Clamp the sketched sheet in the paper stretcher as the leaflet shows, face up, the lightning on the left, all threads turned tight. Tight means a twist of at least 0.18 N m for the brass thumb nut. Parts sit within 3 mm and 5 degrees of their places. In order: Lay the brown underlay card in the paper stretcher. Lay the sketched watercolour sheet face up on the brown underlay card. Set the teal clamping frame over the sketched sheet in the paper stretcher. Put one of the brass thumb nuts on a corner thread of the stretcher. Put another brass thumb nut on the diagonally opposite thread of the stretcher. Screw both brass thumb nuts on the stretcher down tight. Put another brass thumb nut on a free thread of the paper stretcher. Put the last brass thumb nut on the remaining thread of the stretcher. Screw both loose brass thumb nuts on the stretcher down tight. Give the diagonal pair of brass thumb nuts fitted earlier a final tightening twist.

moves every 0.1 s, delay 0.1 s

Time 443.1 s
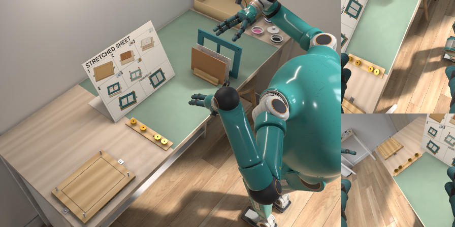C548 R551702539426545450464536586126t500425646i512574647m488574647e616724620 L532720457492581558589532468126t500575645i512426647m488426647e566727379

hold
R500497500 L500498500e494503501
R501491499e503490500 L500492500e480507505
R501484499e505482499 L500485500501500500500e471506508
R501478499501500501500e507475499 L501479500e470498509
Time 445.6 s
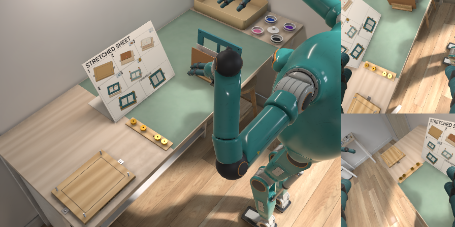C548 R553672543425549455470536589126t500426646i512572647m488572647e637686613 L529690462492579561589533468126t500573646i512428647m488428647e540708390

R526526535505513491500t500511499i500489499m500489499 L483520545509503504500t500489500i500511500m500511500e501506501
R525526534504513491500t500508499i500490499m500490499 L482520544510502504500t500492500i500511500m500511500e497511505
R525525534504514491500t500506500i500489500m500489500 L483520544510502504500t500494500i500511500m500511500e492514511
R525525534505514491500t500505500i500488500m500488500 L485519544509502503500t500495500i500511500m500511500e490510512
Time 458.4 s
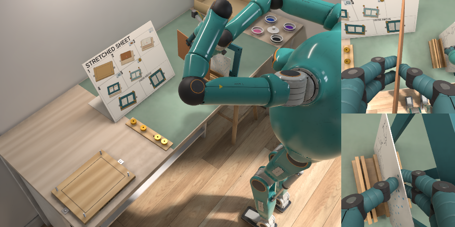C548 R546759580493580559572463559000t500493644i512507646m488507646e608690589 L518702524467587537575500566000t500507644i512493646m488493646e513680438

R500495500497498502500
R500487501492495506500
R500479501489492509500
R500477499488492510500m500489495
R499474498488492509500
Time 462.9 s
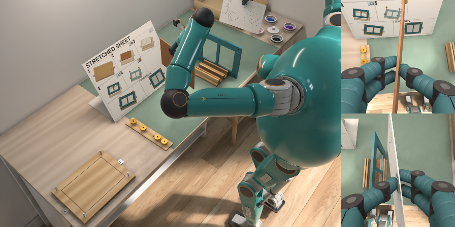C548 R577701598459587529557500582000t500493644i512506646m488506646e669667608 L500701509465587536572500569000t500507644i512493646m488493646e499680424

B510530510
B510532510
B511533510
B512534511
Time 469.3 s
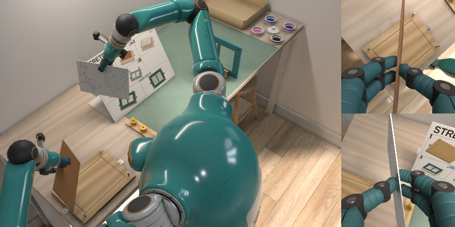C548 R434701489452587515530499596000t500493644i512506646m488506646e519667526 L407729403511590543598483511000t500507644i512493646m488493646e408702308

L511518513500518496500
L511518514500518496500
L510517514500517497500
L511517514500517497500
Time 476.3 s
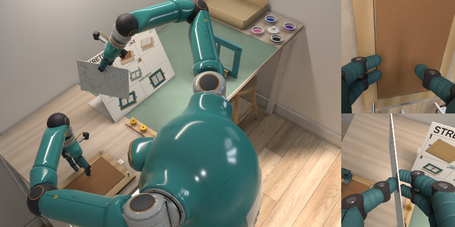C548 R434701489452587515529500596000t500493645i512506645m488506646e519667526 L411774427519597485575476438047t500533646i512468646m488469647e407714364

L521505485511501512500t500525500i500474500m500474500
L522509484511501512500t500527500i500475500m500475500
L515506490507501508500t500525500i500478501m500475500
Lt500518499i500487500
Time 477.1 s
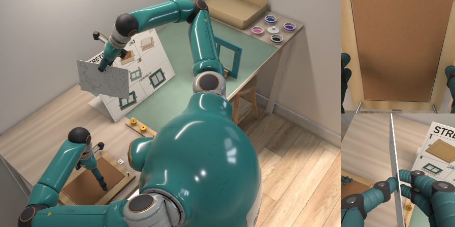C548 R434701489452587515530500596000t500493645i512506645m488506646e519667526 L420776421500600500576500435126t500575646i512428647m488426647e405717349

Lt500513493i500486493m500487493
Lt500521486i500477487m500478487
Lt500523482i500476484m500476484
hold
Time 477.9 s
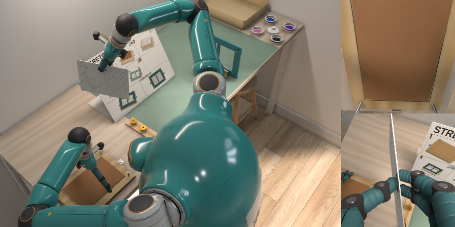C548 R434701489452587515530500596000t500493645i512506645m488506646e519667526 L420776421500600500576500435126t500602626i512398629m488399630e405717349

L500508499t500488510i500513508m500512508
L501510499t500488510i500513508m500513508
L501509500501500500500t500487510i500512508m500512508
L500509500t500494504i500504502m500504502
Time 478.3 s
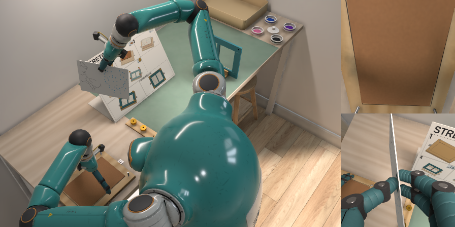C548 R434701489452587515530499596000t500493645i512506645m488506646e519667526 L420779421500600499576499435126t500593633i512408635m488409636e405718349

L500509499t500498502i500503502m500503502
L500509500t500497502i500503502m500503502
L500508500t500489506i500509505m500510505
L500505500t500498501i500501500m500501500
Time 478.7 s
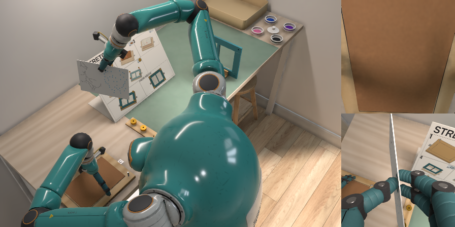C548 R434701489452587515530499596000t500493645i512506645m488506646e519667526 L420783421500600500576500435126t500587638i512415639m488415640e406720349

L500502500t500492504i500505503m500506503
Lt500504498i500497499m500496498
hold
hold
L500502500
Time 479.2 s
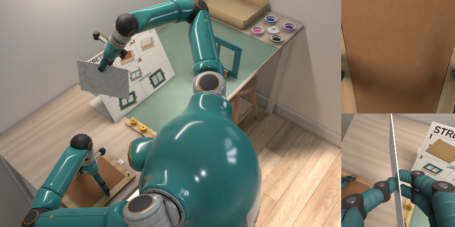C548 R434701489452587515530499596000t500493645i512506645m488506646e519667526 L420784421500600500576500435126t500583640i512417641m488418641e406721348

L500504500
L500505500
L500504500
L500504500
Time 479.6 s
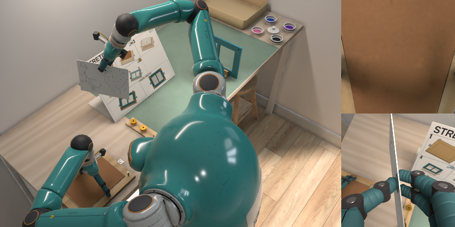C548 R434701489452587515530500596000t500493645i512506645m488506646e519667526 L420786421500600500576500435126t500585639i512416641m488416640e406721349

L500505500
L500499500
hold
hold
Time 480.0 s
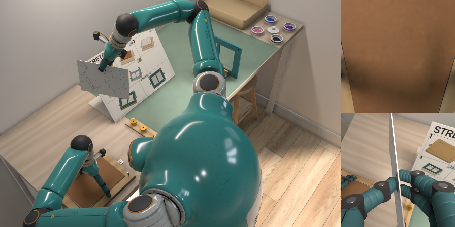C548 R434701489452587515530499596000t500493645i512506645m488506646e519667526 L420786421500600500576500435126t500586639i512416640m488416640e406721349

hold
hold
hold
Lt500492505i500508505m500506504
Lt500489506i500511506m500510506
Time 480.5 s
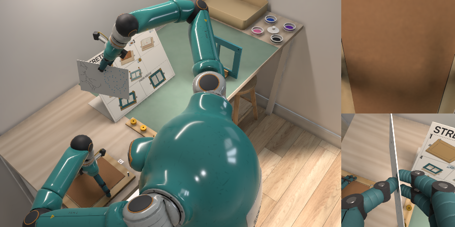C548 R434701489452587515530500596000t500493645i512506645m488506646e519667526 L420786421500600500576500435126t500586639i512416640m488416640e406721349

Lt500496503i500501501m500501501
Lt500494503i500504502m500502501
Lt500490505i500508503m500505502
Lt500487505i500510504m500508503
L500502500
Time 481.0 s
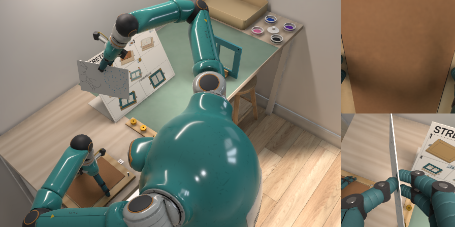C548 R434701489452587515530499596000t500493645i512506645m488506646e519667526 L420785421500600500576500435126t500581642i512421644m488421643e406721349

Lt500488504i500508503m500506502
Lt500488505i500509504m500507503
Lt500493504i500506503m500504503
Lt500492504i500507503
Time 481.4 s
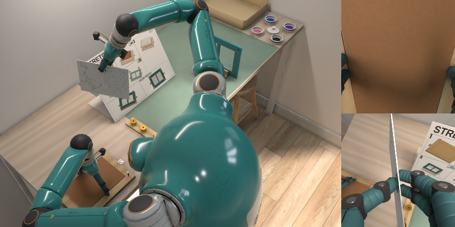C548 R434701489452587515530499596000t500493645i512506645m488506646e519667526 L420785421501600500576500435126t500577644i512425646m488426645e406721349

L499504499m500504502
L498504498500499500500t500492503i500506502
L497504498i500505502m500503501
Lt500494502i500504501m500502500
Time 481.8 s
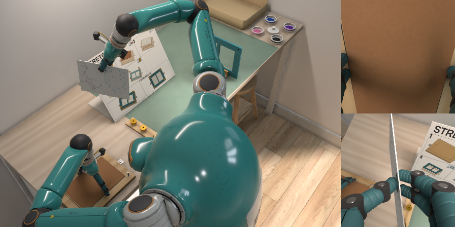C548 R434701489452587515530500596000t500493645i512506645m488506646e519667526 L420785421501600500576500436126t500577645i512426646m488426646e406721349

L498504498500499501500t500495502i500503501m500501500
hold
Lt500495502i500502501m500500501
L498504498t500496502
L497504497500499500500i500502501
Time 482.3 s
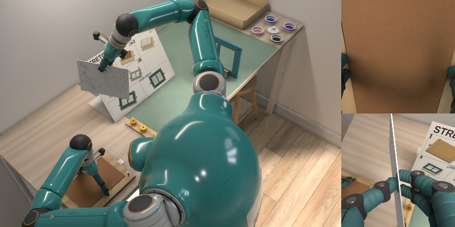C548 R434701489452587515530500596000t500493645i512506645m488506646e519667526 L420785421501600501577500436126t500577645i512426646m488425646e406721348

Rt500515492i500491496m500489495 L497504496500498500500t500495502i500503501
L497504497m500501500
Lt500493503i500505502m500504501
L498504498499500501500
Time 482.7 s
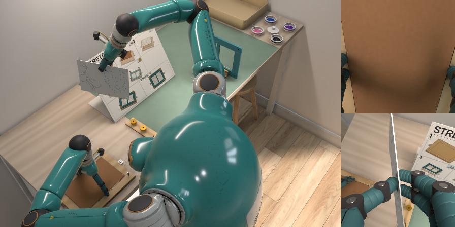C548 R434701489452587515530500596000t500493644i512506646m488506646e519667526 L419785421501600501578500437126t500577645i512425646m488424646e406721347

Li500504502m500503501
Lt500494502m500502501
L499504498
L500504498t500491503i500506502m500504502
hold
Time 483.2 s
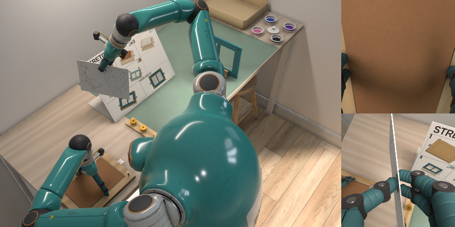C548 R434701489452587515530500596000t500493644i512506646m488506646e519667526 L419785421501600500578500437126t500577645i512425646m488425646e406721348

Lt500493503
Lm500504501
Lt500494502i500505502
Lm500503501
L500500500500500500500
Li500506502
Lm500504501
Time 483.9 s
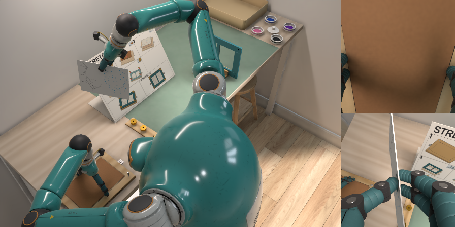C548 R434701489452587515530500596000t500493644i512506646m488506646e519667526 L419785420501600500578500437126t500576645i512425646m488425646e406721348

hold
L500500500
R500500500
Lt500493503i500506502m500503502
hold
Lt500495501i500504501m500502501
Lt500499500i500501500m500501500
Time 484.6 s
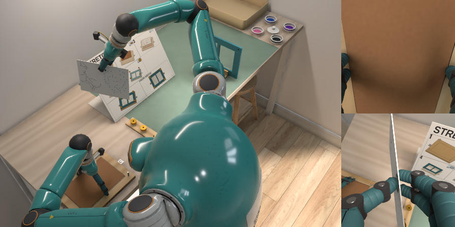C548 R434701489452587515530499596000t500493644i512506646m488506646e519667526 L419784421501600500578500437126t500575645i512427646m488426647e406720348

Lt500501500i500499500m500499500
Lt500503499i500497499m500498499
Lt500504498i500496498m500496498
Lt500505497i500495497m500496497
Lt500505497i500494497m500494497
Li500496498
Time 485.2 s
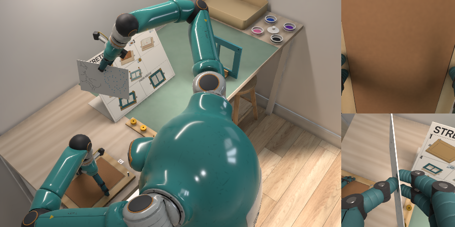C548 R434701489452587515530500596000t500493644i512506646m488506646e519667526 L419785421501600500578500437126t500579643i512423645m488423645e406721348

hold
hold
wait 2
L500499500
L500492499
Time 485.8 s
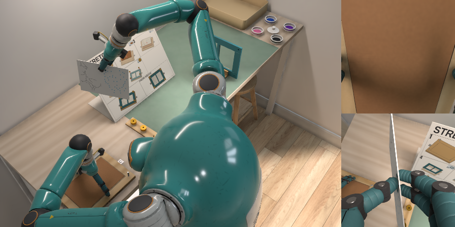C548 R434701489452587515530499596000t500493644i512506646m488506646e519667526 L419785421501600500578500437126t500583641i512419643m488419643e406721348

L500484498
L500478499
L500477500
L500486500
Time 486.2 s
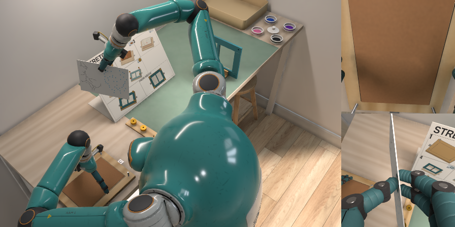C548 R434701489452587515530499596000t500493644i512506646m488506646e519667526 L419777420500600500578500437126t500583641i512419643m488419643e405717347

hold
L500500500
hold
Lm500501500
Lt500499501i500501500
Lt500496503i500503502m500503502
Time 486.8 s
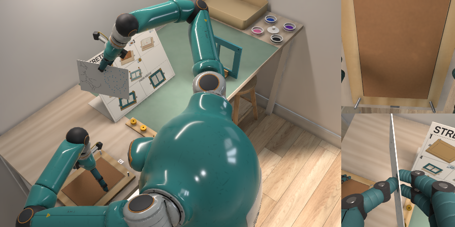C548 R434701489452587515530500596000t500493644i512506646m488506646e519667526 L419775420500600500578500437126t500583641i512419643m488419643e404715348

Lt500494504i500505503m500505503
Lt500494503i500506503m500506503
Li500505503
hold
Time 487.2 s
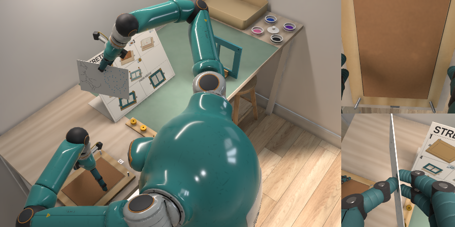C548 R434701489452587515530499596000t500493644i512506646m488506646e519667526 L419775420500600500578500437126t500577645i512424645m488424646e404715348

hold
hold
L497486495502496501500
R499502497500499500500 L493473490504491501500
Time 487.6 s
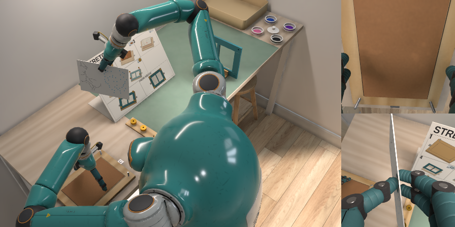C548 R434701489452587515530500596000t500493644i512506646m488506646e519667526 L419774420500600500578500438126t500575645i512426647m488425646e404715348

R497511484499492499500 L490470486505486501500
R494523469497485498500 L489474483505484501500
R492528462496482498500 L488476482506483500500
R492528461496482498500 L487477482506482501500
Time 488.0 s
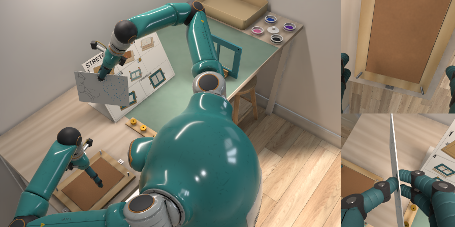C548 R432708480453588506515502599000t500493644i512506646m488506646e516669526 L415762414498600508589506455126t500575645i512426647m488425646e403710338

R493528461497482498500 L487478482506482501500
R493528461497482498500 L487479481506482501500
R492528461496481498500 L487478481506482501500
R492528462496482499500e474516494 L487478482506482501500
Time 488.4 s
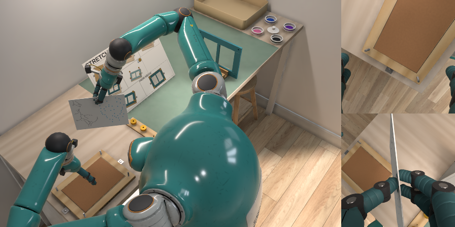C548 R430720463456589489488507599000t500493644i512506646m488506646e505675526 L409752406493599516598510482126t500575645i512426647m488425646e403706326

R492528461496482499500e473516493 L487478482506482501500
R492528461496481498500 L488478482507482501500
R492527462496482498500 L488478482507482501500
R492528461496482498500 L487478482506482501500
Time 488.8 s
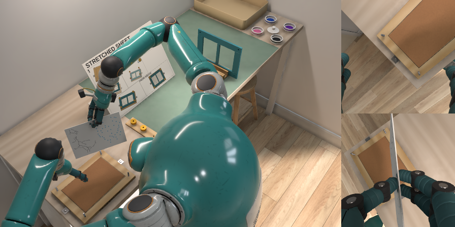C548 R426732445464589472462513592000t500493644i512506646m488506646e493683523 L404742398486596522599512510126t500575645i512426647m488425646e405701314

R492528461497482498500 L487478482506482501500
R491528461497482498500 L487478482506482501500
R491528461496482499500 L488478482506482501500
R493526464496483499500 L488479482506482501500
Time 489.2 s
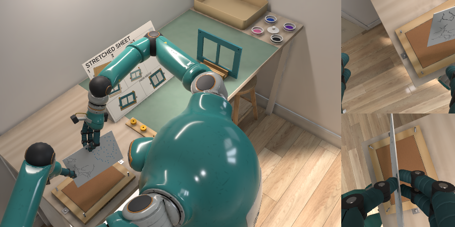C548 R423744428476588460439519577000t500493644i512506646m488506646e479693515 L398733390477594526592512537126t500575645i512426647m488425646e409696304

R496516478498490499500 L488478482506482501500
R498505492 L488478482506482501500
L488478483506483501500
L488478483506482501500
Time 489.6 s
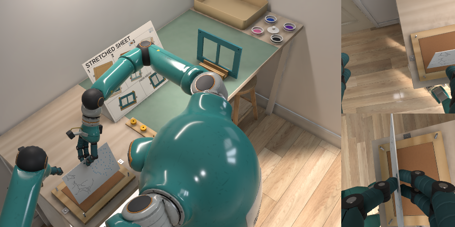C548 R422750420483587455430522568000t500493644i512506646m488506646e472700509 L393724383470591527580509559126t500575645i512426647m488425646e414690296

L487478482506482501500
L487478482507482502500
L487478482506482502500
L489479484505483501500
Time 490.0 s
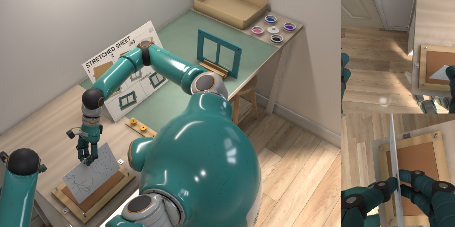C548 R422750420482587455431522569000t500493644i512506646m488506646e473700509 L387714375460588526559503581126t500575645i512426647m488425646e419685290

R500500500500499500500 L493487490504490500500
hold
R500500500
hold
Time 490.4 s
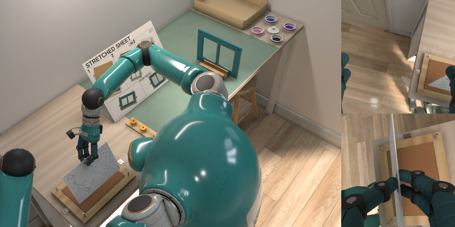C548 R422750420483587455430522568000t500493644i512506646m488506646e473700509 L385709371456587525548499588126t500575645i512426647m488425646e422682287

R501501500
R502507500499500500500
R503514499499499501500
R503516499499499501500
R502514499499499501500
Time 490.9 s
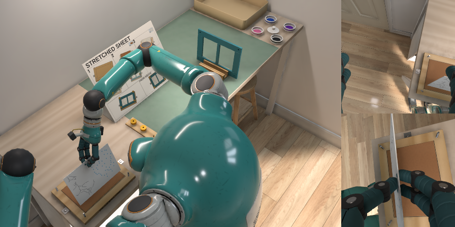C548 R423753420483587454430522567000t500493644i512506646m488506646e473702510 L385709371456587525548500588126t500575645i512426647m488425646e422682287

R501512500
R501509500t500512494i500493497m500492496
R500505500t500504498i500498499m500497499
Rt500499500i500501500m500501500
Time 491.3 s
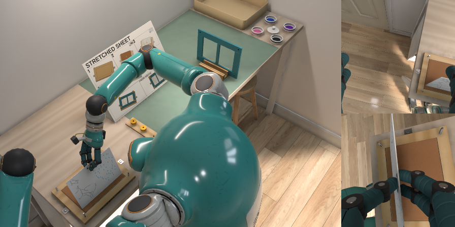C548 R423758419482586453429522567000t500493645i512506646m488506646e474706510 L385709371456587525548500587126t500575645i512426647m488425646e422682287

Rt500498500i500502500m500502500
Rt500497500i500503500m500503500
Rt500496500i500504500m500504500
Rt500494500i500505500m500506500
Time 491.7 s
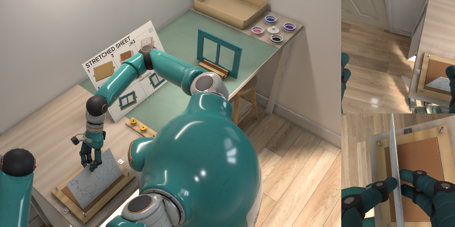C548 R423758419482586453429522567002t500490645i512509646m488509646e474706510 L385709371456587525548500587126t500575645i512426647m488425646e422682287

Ri500505501
Rm500504501
Rt500499501
R499501501501499499500t500495501i500505500m500506501
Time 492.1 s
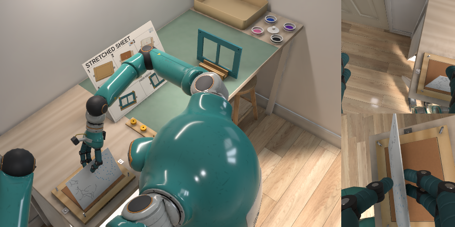C548 R423758419482586453429522567012t500485645i512514647m488514646e474706510 L385709371456587525548500587126t500575645i512426647m488425646e422682287

R493506505503498496500t500487501i500513500m500513500
R486511509505497493500t500485500i500515500m500515500
R484515511506496491500e485496486
R485516511506495491500
